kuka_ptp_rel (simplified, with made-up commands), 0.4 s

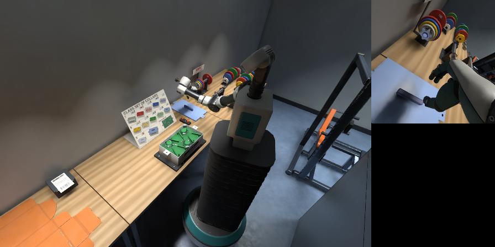R joints 33 25 64 -18 -103 91, 457 -549 153, -1 -3 -100, -34 -94 3, 40, tips 15 19 125, 24 74 126, 6 74 125, -10 40 66, -22 39 59. Torso joints 430. Base. Camera 77 869 1099, 21 -73 -65, -95 -32 5

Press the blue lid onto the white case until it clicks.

PTP_REL {A1 0.07, A2 -2.65, A3 -11.52, A4 -1.57, A5 10.57, A6 4.66}
GRIP(40.0)
